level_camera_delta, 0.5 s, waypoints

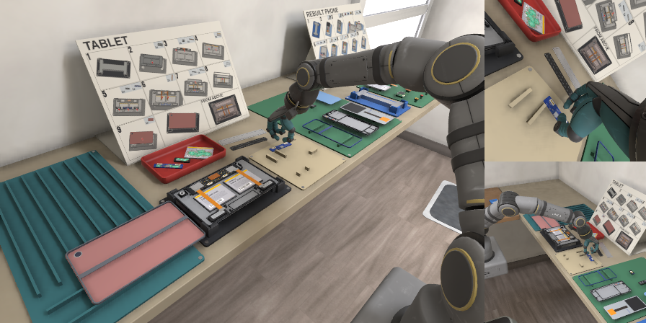R 124 431 725, 20 98 -7, -67 19 72, 4, tips 14 27 90, 15 52 91, 5 36 62. Base. Camera 1303, 2 57 82, 100 -4 0

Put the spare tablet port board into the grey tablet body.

R502501496502522504501t500500500i500500500m500500500 B500500500
